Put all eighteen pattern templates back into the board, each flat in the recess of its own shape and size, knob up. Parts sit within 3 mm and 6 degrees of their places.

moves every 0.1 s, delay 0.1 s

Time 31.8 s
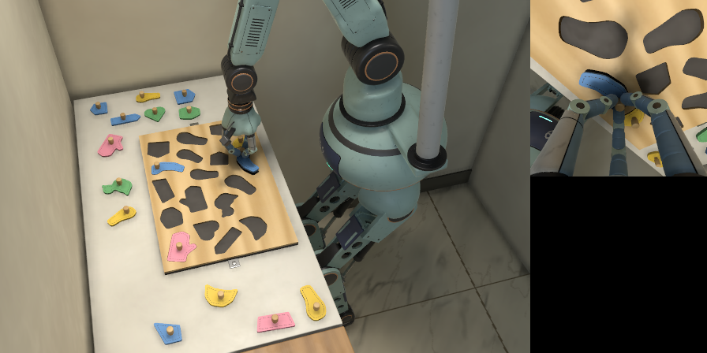C548 R489766511500600500440500580008t500490646i511506646m488507646e520623519

R500502500500501500500
R500504500500502500500
R500505500
R500505500
R500504500
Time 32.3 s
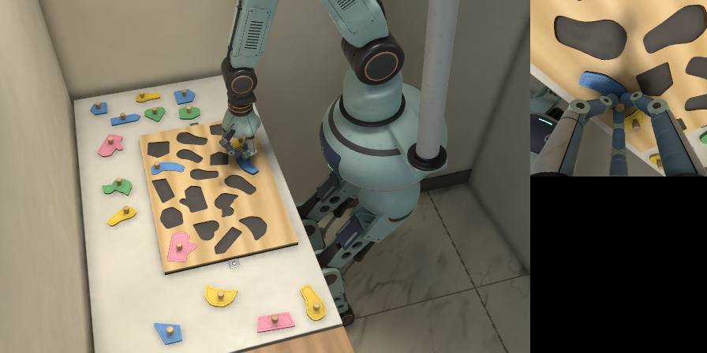C548 R489768511500600500441500581008t500490646i511506646m488507646e519624518

R500503500
R500502500i486494492
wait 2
Rt500504498i493497497m507497497
R500499500t500499500i500500501m501500500
Rt500498500i502501500m498501500
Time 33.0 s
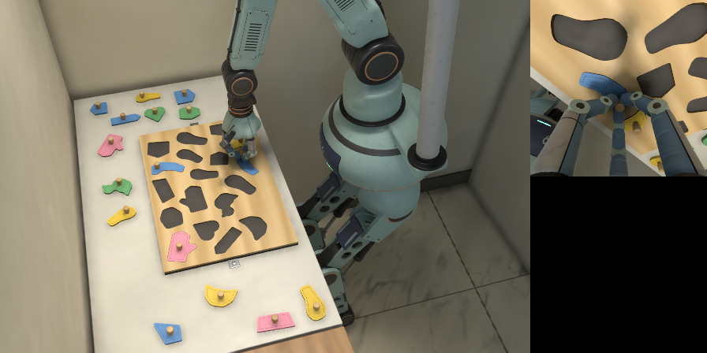C548 R489769511500600500441500581008t500490646i511506646m488507646e518624518

R500499501t500496500i503502500m497502500
R500495500t500489500i508505499m492505500
R500489499m492505500
R501482497500497500500m496502500
R502478491500493500500
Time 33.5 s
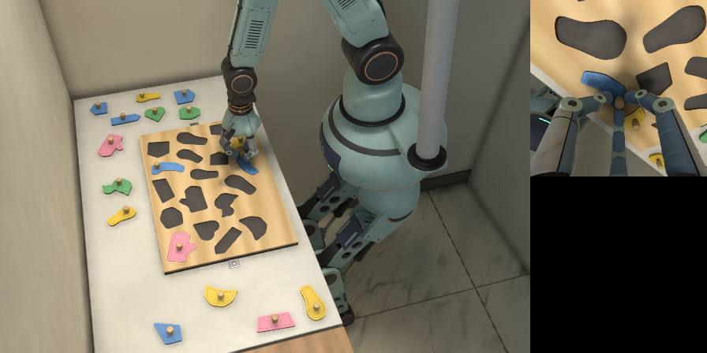C548 R489767511500600500441500581026t500480646i518510646m481512646e520623519

R504484474500483500500
R506492457500471500500
R509497445500462500500
R510499439500458499500
R511500438499457499500
